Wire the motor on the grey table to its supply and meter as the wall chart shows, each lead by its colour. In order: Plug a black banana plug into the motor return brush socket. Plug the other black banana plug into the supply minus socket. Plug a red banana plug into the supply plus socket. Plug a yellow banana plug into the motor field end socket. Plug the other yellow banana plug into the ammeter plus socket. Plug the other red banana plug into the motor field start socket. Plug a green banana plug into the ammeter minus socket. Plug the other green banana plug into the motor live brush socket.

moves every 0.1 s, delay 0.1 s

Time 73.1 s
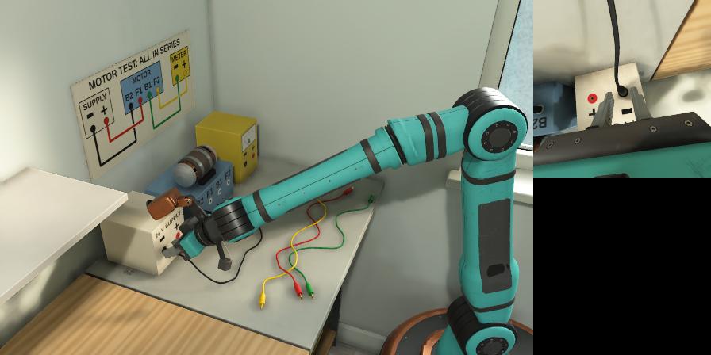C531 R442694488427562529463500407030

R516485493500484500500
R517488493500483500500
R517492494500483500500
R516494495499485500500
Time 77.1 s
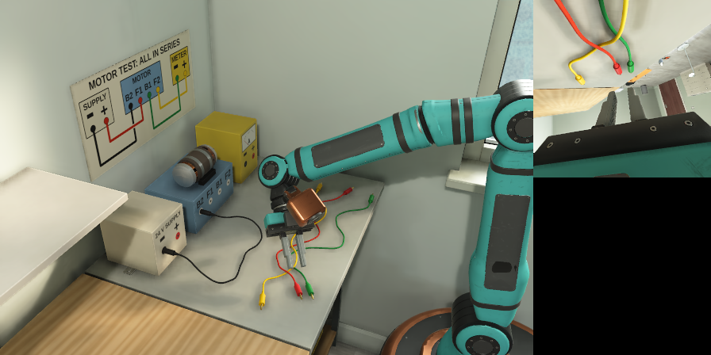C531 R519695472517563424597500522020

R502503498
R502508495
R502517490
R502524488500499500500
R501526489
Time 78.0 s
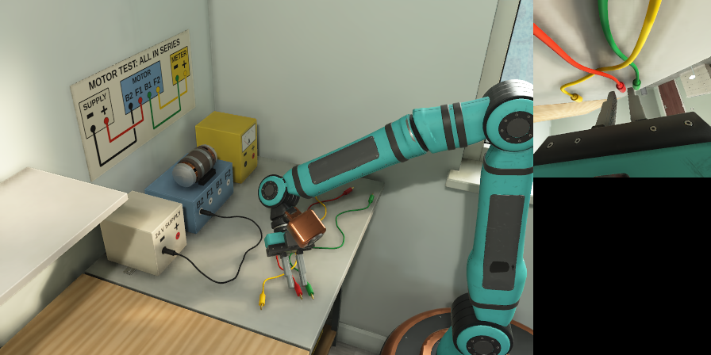C531 R519708468518563424597500523020

hold
hold
R501499500500500500480
hold
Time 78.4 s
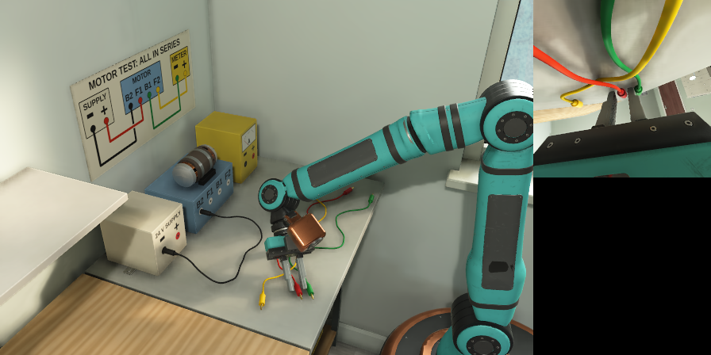C531 R519709468518563424597500523020

hold
hold
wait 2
R501494500500501500500
R501488500500502500500
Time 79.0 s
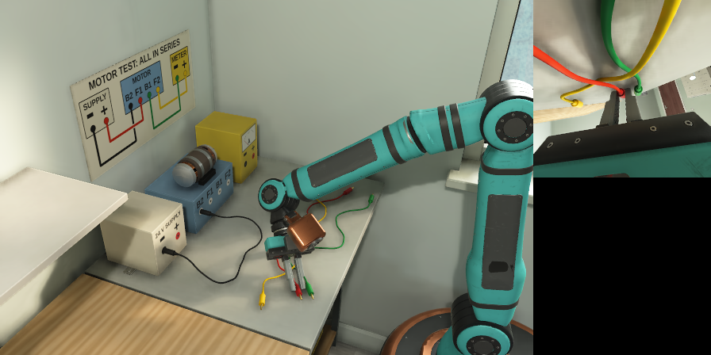C531 R519709468518563424597500523012

R499482500500508501500
R495480500500513501500
R491479502500519500500
R487479504500521500500
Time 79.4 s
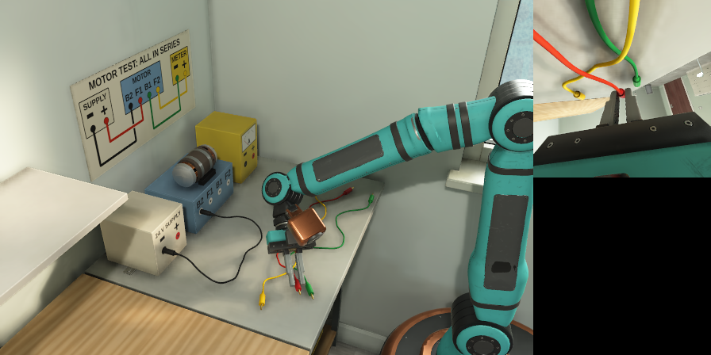C531 R518703468510563423599500512012

R483481506500523500500
R480484507500523501500
R478487508500523501500
R477488509500523501500
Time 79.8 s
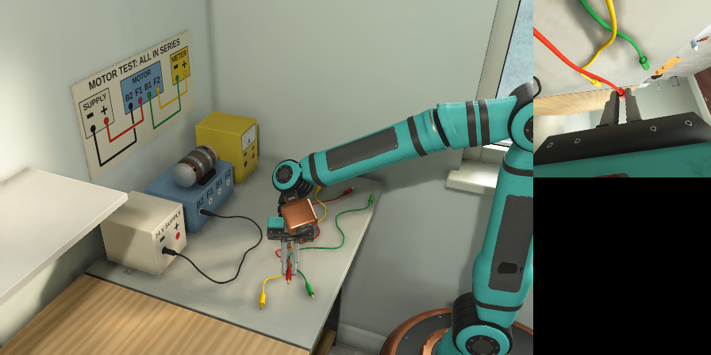C531 R511697470488563423599500484012

R477490510500523501500
R476492510500523501500
R476493511500523501500
R475494511500523501500
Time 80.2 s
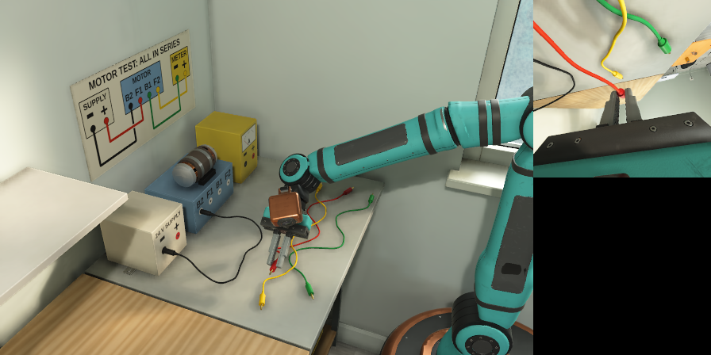C531 R503694473467563430590500457012

R475495512501524501500
R476496512501524500500
R476496512501523500500
R476496512500523501500
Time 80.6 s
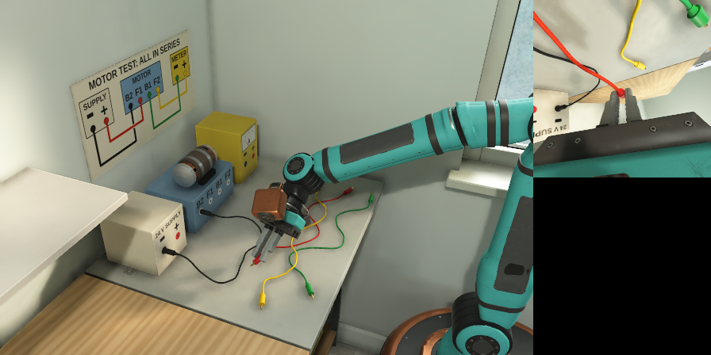C531 R493692478448563443574500433012

R476497512500523501500
R477497512500523501500
R477497512501523501500
R477497513501523501500
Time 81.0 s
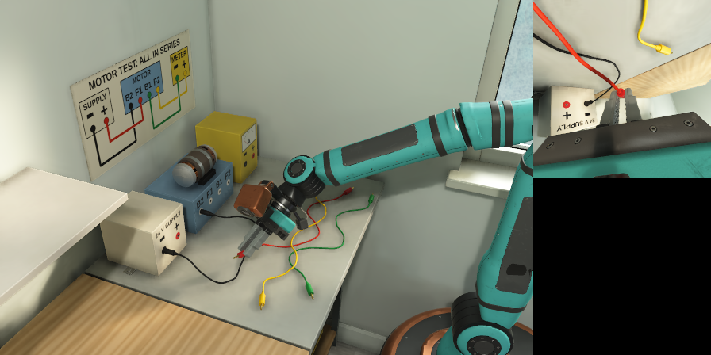C531 R484692482434563459552499415012

R477497513501523500500
R478498514500523500500
R479498513500523500500
R480497513501522501500
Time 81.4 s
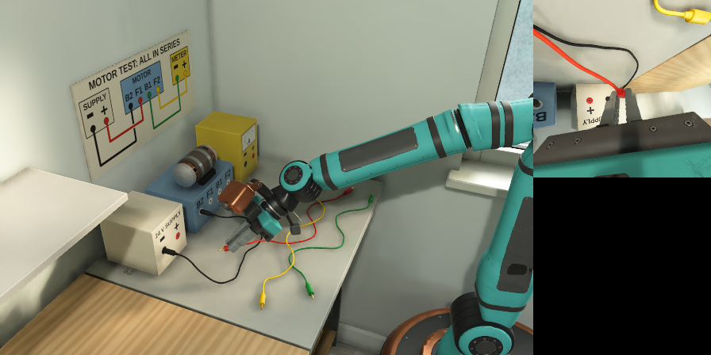C531 R476691487425563480525499403012

R482496510501519501500
R485497509501516501500
R488498508500514500500
R489497508500513500500
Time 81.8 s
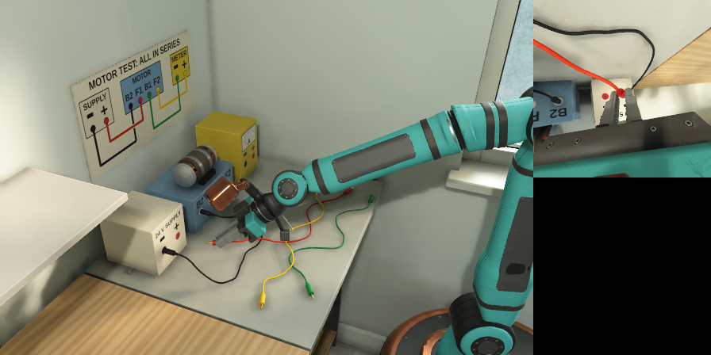C531 R469691491422563498502500400012

R489497507500513500500
R489498507500513501500
R489498508500513501500
R488498509500514500500
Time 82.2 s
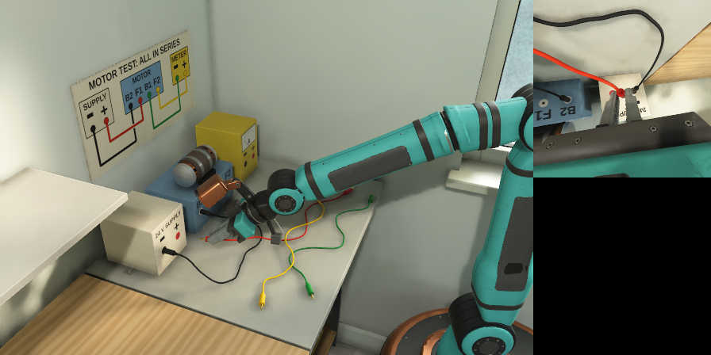C531 R465690493423563511486500401012

R487497510500516500500
R486497511500517500500
R486497510501515501500
R488496508501512501500
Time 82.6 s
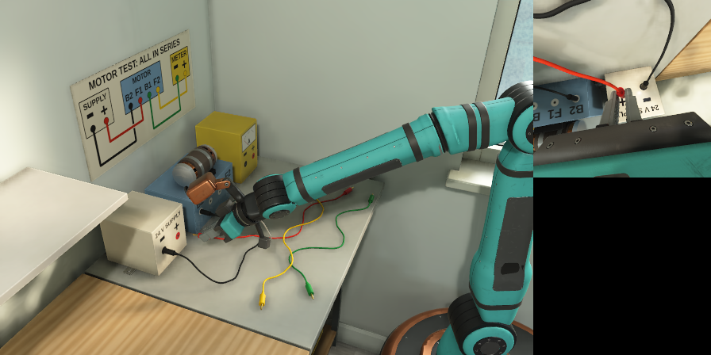C531 R460690497427563525468500405012

R492497506
R496497503
hold
hold
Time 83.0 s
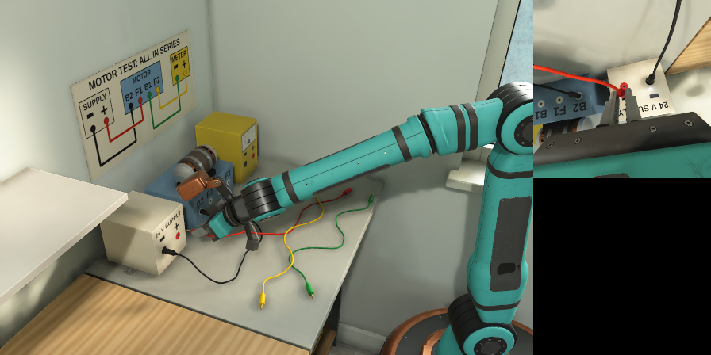C531 R457689499429563531460500408012

R500504501
R498510502
R494516504
R491517505
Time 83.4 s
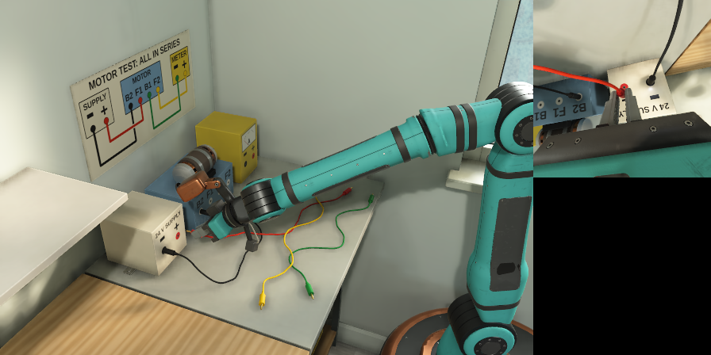C531 R456692499429563531460500408012

R490513505
R490506505
R492501504
R492499504
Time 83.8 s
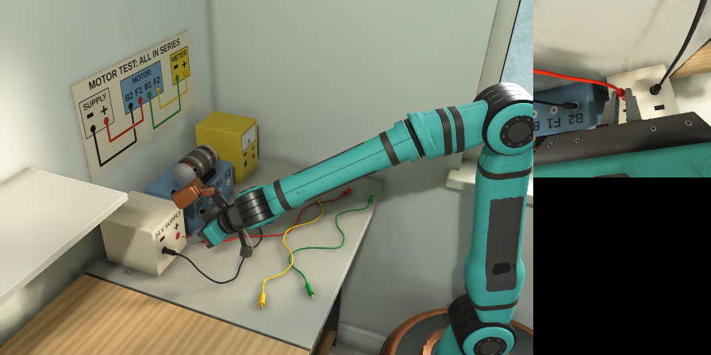C531 R452696501429563531460500408012

R492499504
R491498505
R489498505
R487499507
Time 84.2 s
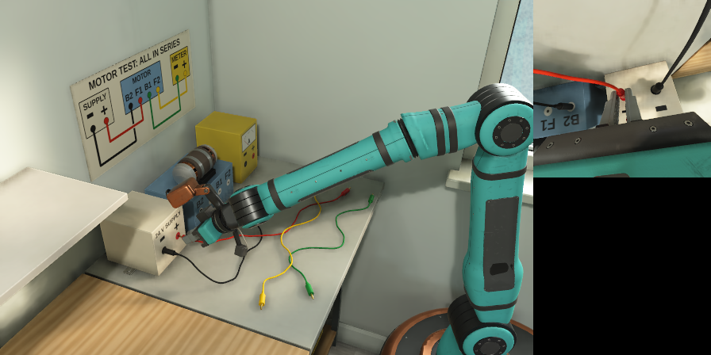C531 R449696502428563531461500408012

R487499507
R487499507
hold
R490499506
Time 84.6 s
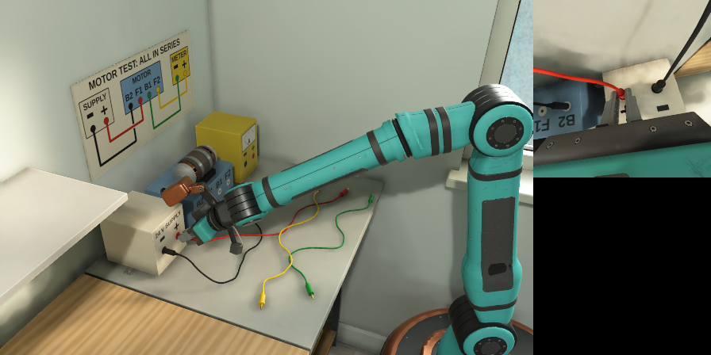C531 R447696503429564531460500408012

hold
hold
R497499503
R501499501
R502499501
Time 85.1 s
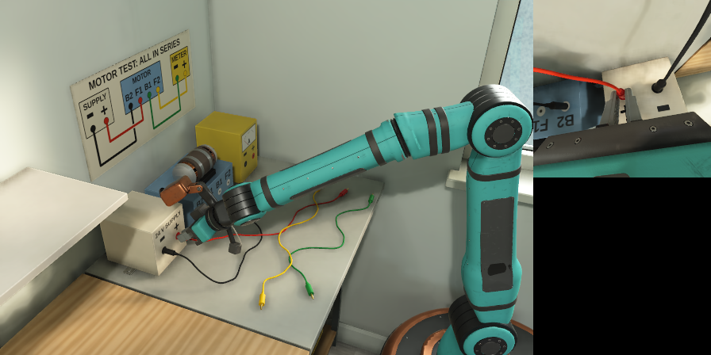C531 R446696503429564531460500408012

R502499501
hold
hold
R502499501500501500518
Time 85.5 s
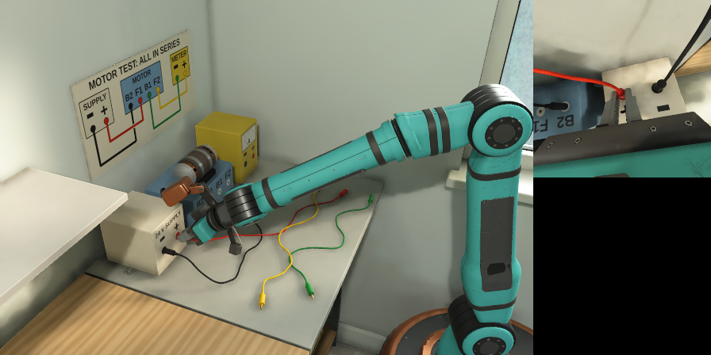C531 R447696503428563531461500408012

hold
hold
hold
R502496500
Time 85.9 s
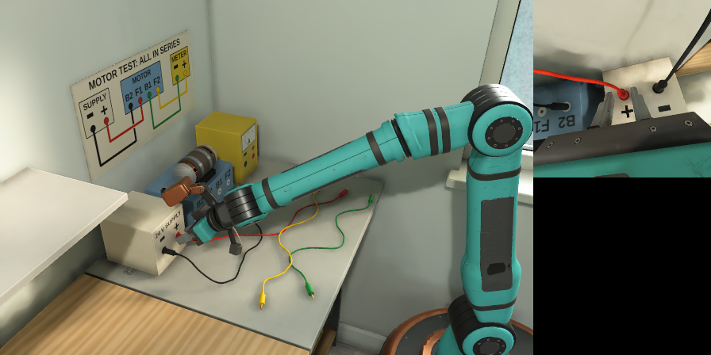C531 R447697503429563531460500408030

R504492499
R508487496500496500500
R511484493500490500500
R512484492500486500500
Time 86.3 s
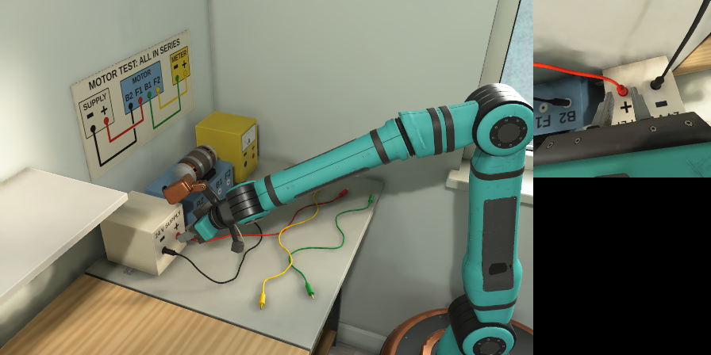C531 R449693502427563528464500407030

R512487492500485500500
R512491491500485500500
R512493490500485500500
R512494490500485500500
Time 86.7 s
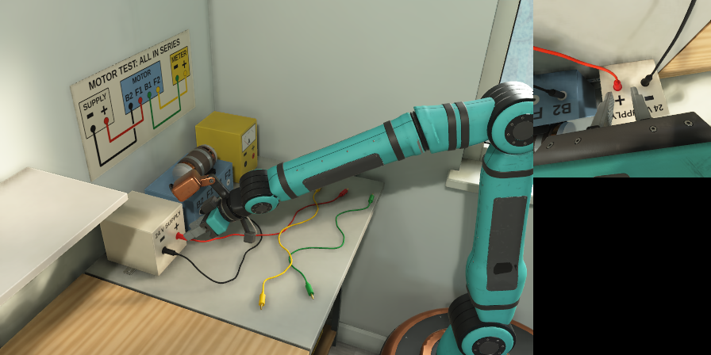C531 R453690498423563514483500402030

R512496491500486500500
R512497490500486500500
R513497488500485500500
R514498487499484500500
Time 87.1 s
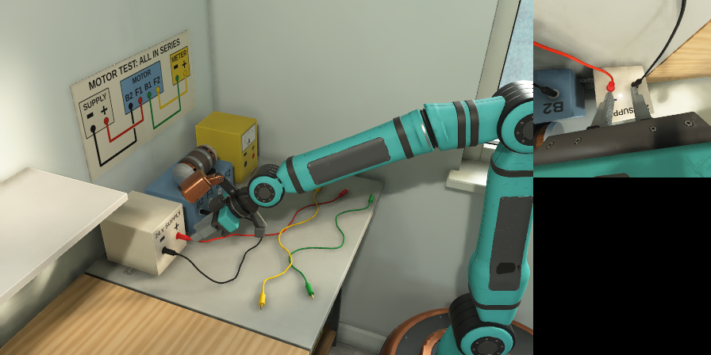C531 R457689495422563500500501400030

R516499486499482500500
R518499485500480500500
R519499483500478501500
R520500483500477501500
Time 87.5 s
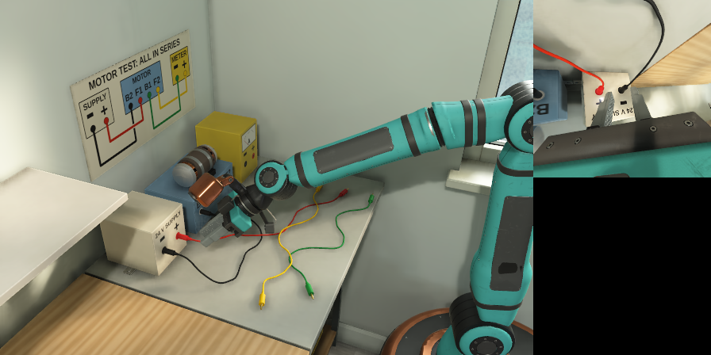C531 R463689490425563482524501403030

R520501482499476500500
R521502483500476500500
R522503483500477500500
R522504483500477500500
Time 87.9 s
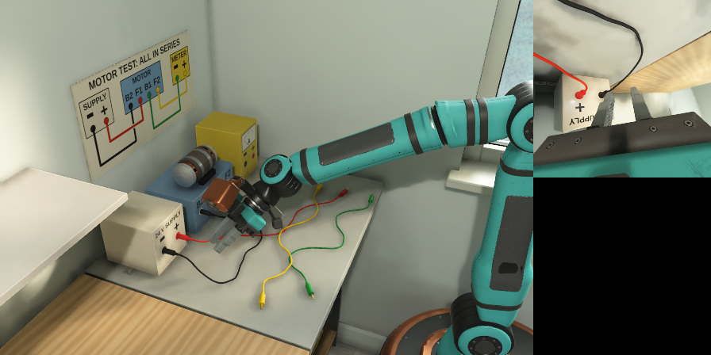C531 R470690483432562461551501414030

R522504484500477499500
R522504484500476499500
R523504484500477499500
R524504484500477499500
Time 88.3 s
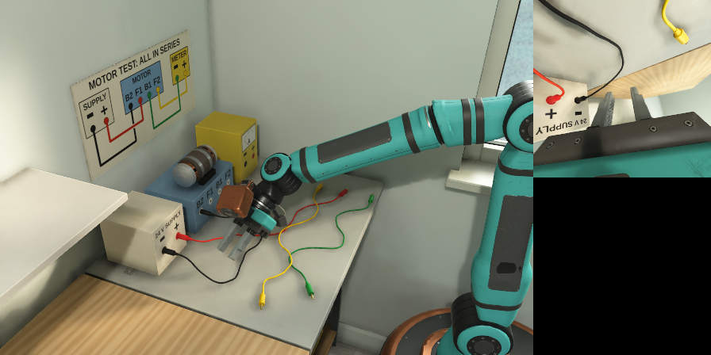C531 R478691477447563443573501432030

R524503485500477499500
R524503485500476499500
R523504485500477499500
R524504485500477499500
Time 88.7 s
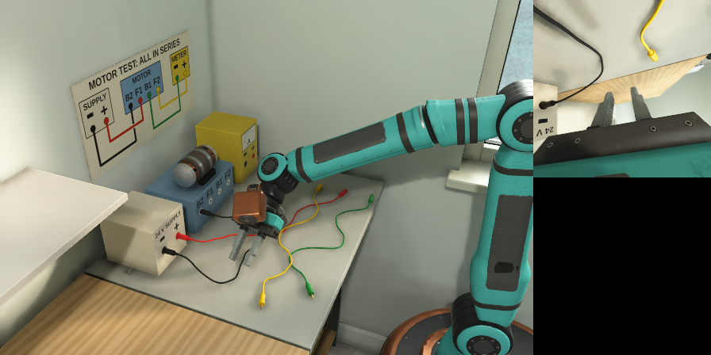C531 R487693472465563431590501456030

R524504485500477499500
R524503486500477499500
R522503487500479499500
R520503490500483499500
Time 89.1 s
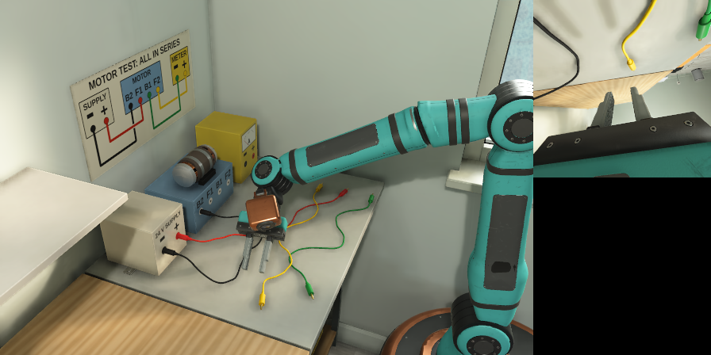C531 R495694467485563424598501482030

R515503492500488499500
R510501495
R505500497
hold
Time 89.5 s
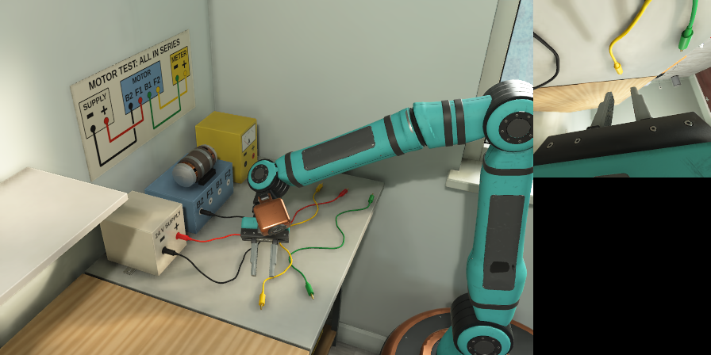C531 R499695464494563422600500492030

hold
hold
R501503498
R500509495
R500518491
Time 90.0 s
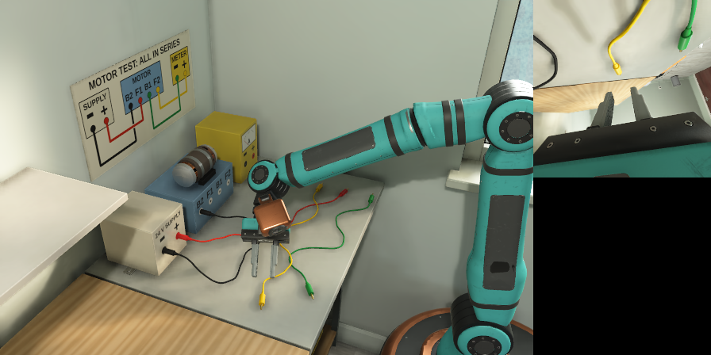C531 R499697464494563422600500492030

R499524489
R500525490
R500522494
R501517497
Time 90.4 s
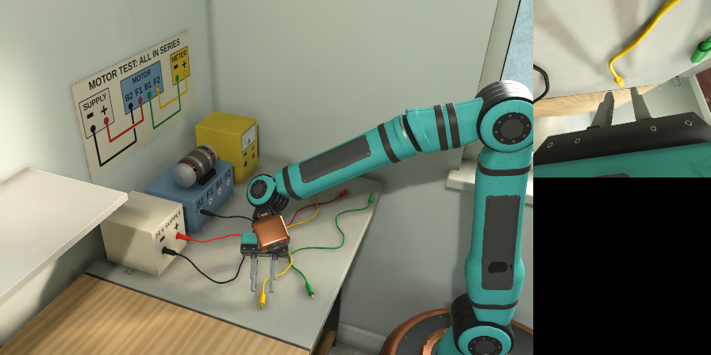C531 R498705460494563422600500492030

R501512499
R501506500
R501502500
hold
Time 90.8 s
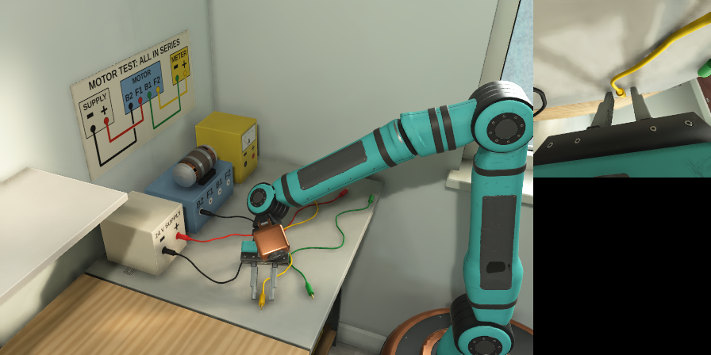C531 R498709460494563422600500492030

R501499500500500500470
hold
hold
hold
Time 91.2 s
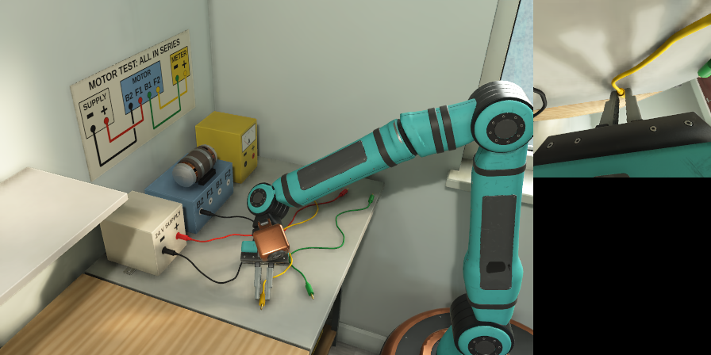C531 R498709460494563422600500492012

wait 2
R501494500
R500488500500501500500
R499479503500506500500
R498473508500512501500
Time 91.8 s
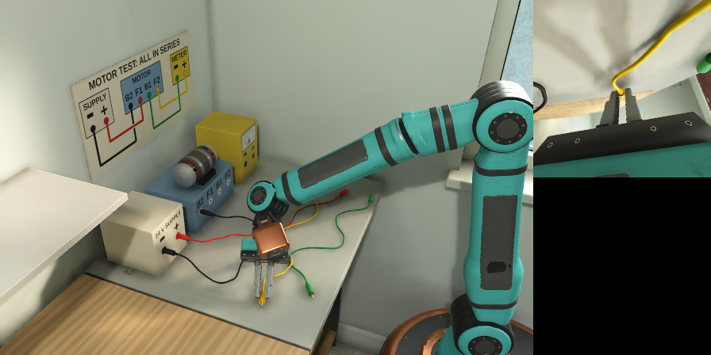C531 R498706460493563423600500490012

R496470518500518501500
R495472527500521501500
R493478536500523500500
R493483540500523500500
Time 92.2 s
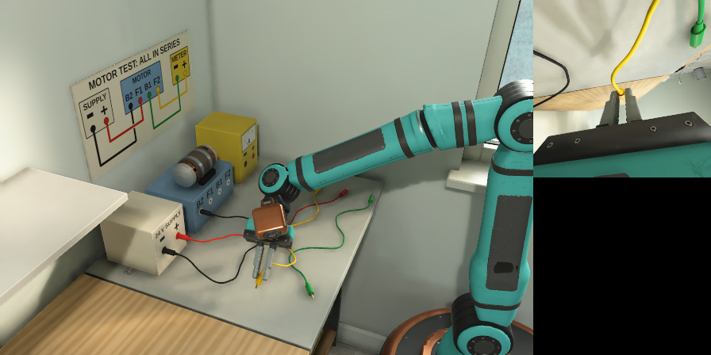C531 R496696469474563427594500466012

R493489542500523500500
R494492543501523501500
R493495544501524501500
R493496545501524501500
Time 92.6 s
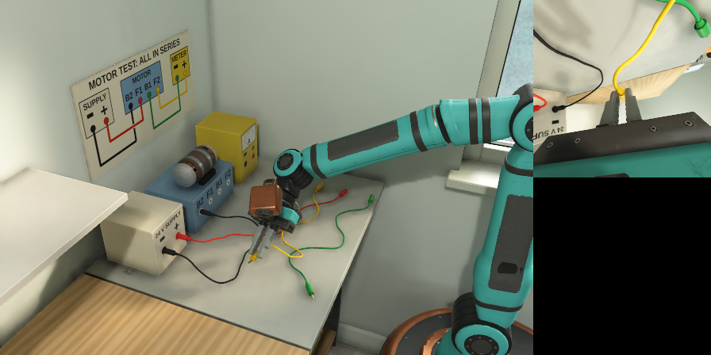C531 R493693484454563437581500441012

R494497545501524500500
R494498545501523500500
R494497545501523500500
R494497546501523500500
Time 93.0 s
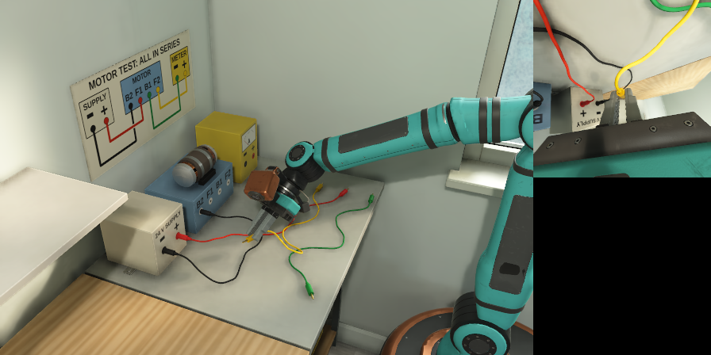C531 R490692501438563453560500420012

R495497546500523500500
R495498546501524501500
R495498546501524501500
R495497546501524500500
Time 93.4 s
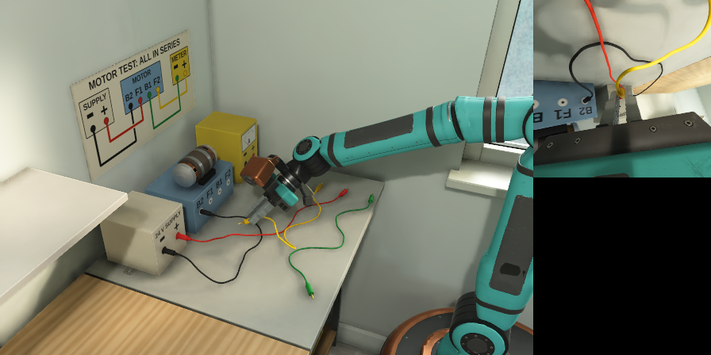C531 R488691517427562473535500406012

R496497546500523500500
R496497546501523500500
R497497546501523500500
R497497547501524500500
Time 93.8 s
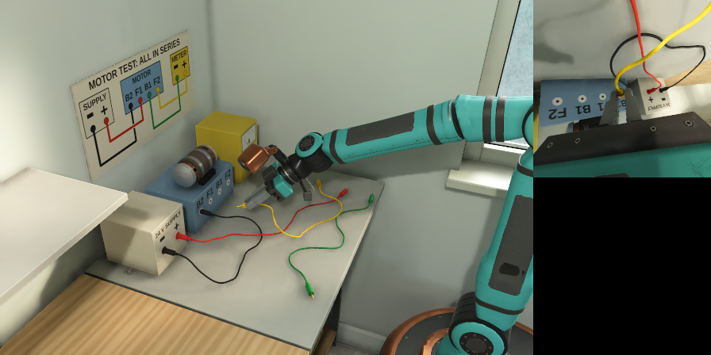C531 R487691534422563495507500400012

R497497546501524500500
R497498546501523500500
R497497545501523500500
R498497543501522500500
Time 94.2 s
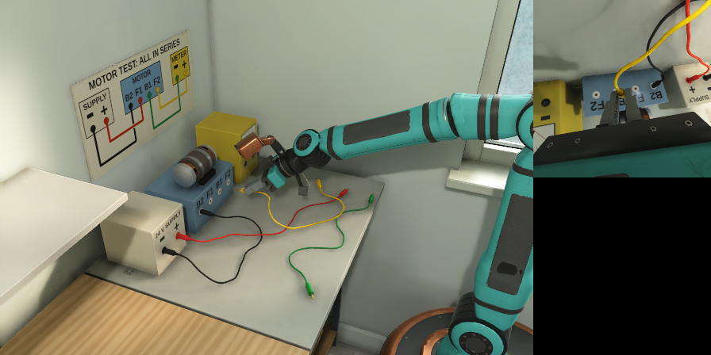C531 R486690551424563517478500403012

R498497536501518501500
R499498528501512501500
R499499517501507500500
R500498508
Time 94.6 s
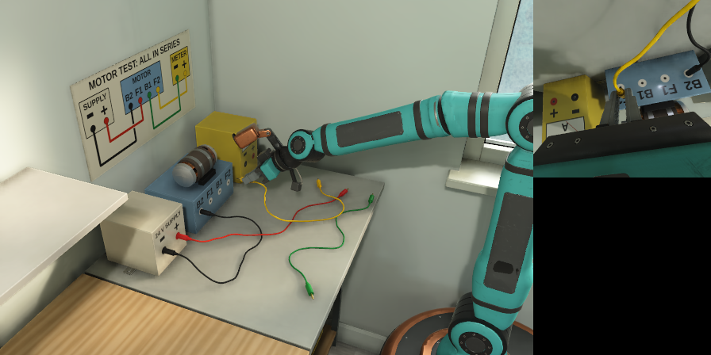C531 R485690562428562530461500408012

hold
R501499500
hold
hold
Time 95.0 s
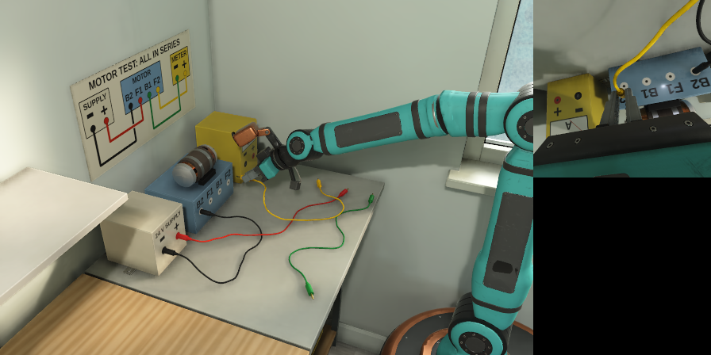C531 R485690563429563531460500408012

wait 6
R499503499
R497509500
R494515502
R491517504
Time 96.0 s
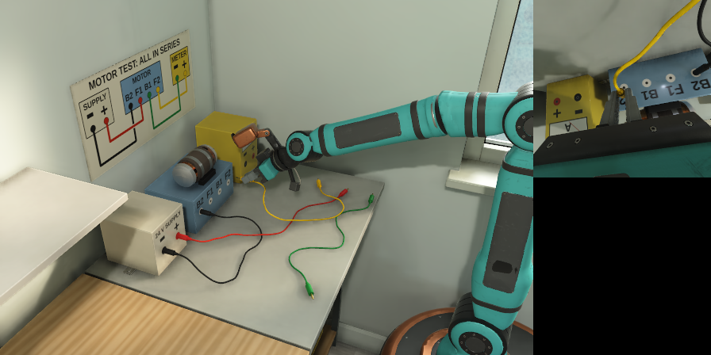C531 R484692563429563531460500408012

R490513505
R490506504
R491501504
R492499503
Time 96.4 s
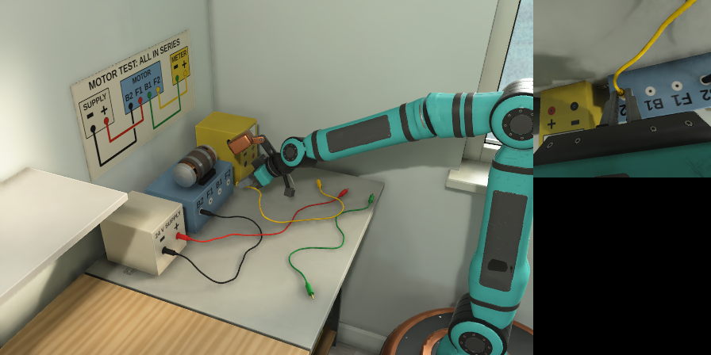C531 R480696565429563531460500408012

R492499503
R491499503
R489499505
R487499506
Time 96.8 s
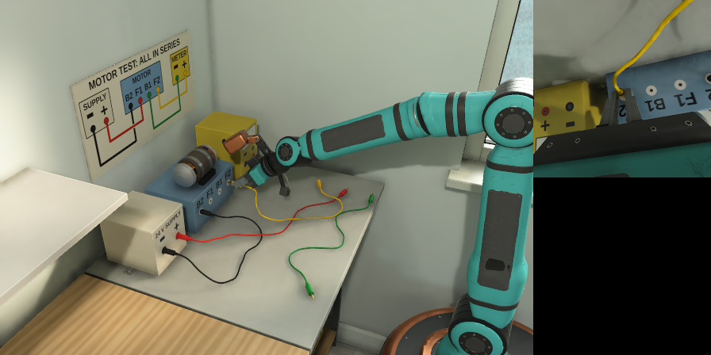C531 R477696566429563531460500408012

R486499506
R487499506
R488499506
hold
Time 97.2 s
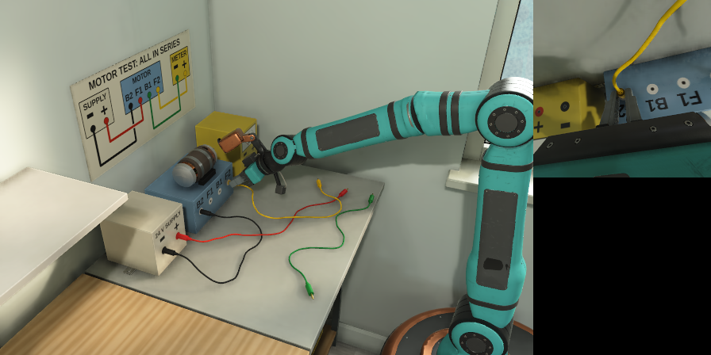C531 R474696567429564531460500408012

hold
R496499502
R501499500
R502499499
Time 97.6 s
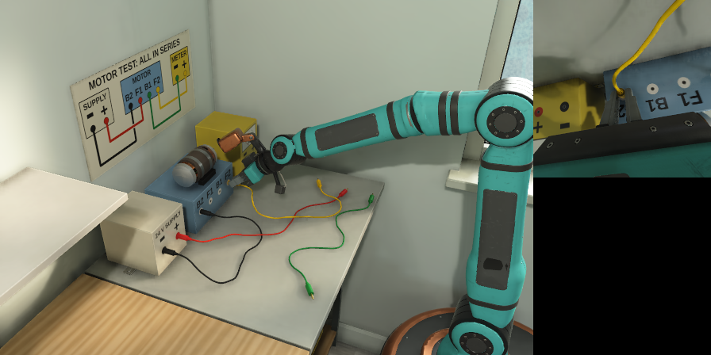C531 R474696567429563531460500408012

hold
hold
hold
R501499500500500500518
hold
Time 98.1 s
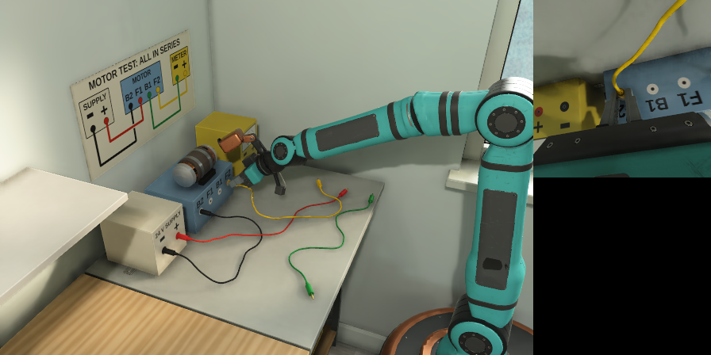C531 R474696567429563531460500408016

hold
hold
R503496499
R505492498
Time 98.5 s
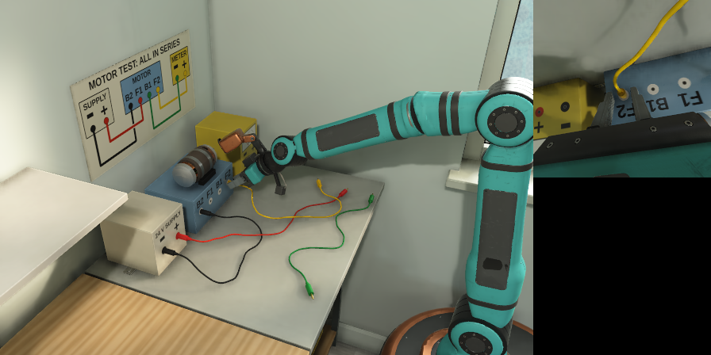C531 R475696567429563531460500408030

R510487497500502501500
R515483497500506500500
R520482498500510500500
R524484501500513500500
